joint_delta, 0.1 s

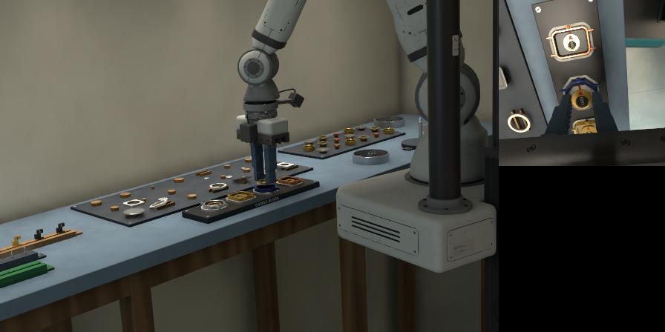R joints -42 17 135 0 28 -54, 327 242 40, 0 0 -100, -100 -10 0, 26. Torso joints 486. Camera -1034 1130 454, 82 -52 -23, -54 -84 -6

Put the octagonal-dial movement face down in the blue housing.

R499503500496498504499
